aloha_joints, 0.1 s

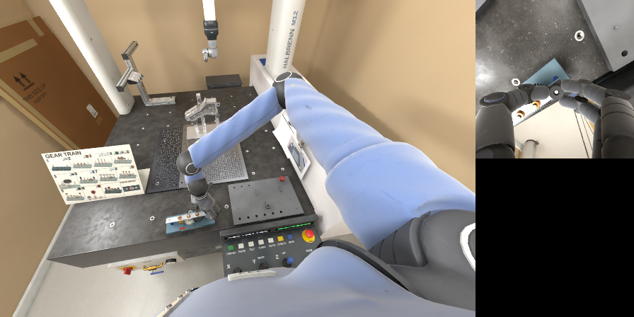R joints 84 16 -116 118 -67 -18 -35, 511 26 65, 0 0 -100, -71 -71 0, 16, tips 0 -20 157, 15 19 159, -15 18 159. Torso joints 921. Base. Camera 133 -26 871, 63 -19 -75, -28 -96 0
[1.465, 0.271, -2.033, 2.051, -1.172, -0.315, -0.613, 0.11, 0.000, -0.020, 0.157, 0.015, 0.019, 0.159, -0.015, 0.018, 0.159, 0.921, 0.000, 0.000, 0.000]

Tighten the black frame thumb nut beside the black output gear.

[1.440, 0.284, -2.001, 2.050, -1.204, -0.327, -0.195, 0.00, 0.000, -0.014, 0.155, 0.015, 0.015, 0.157, -0.015, 0.014, 0.157, 0.921, 0.000, 0.000, 0.000]
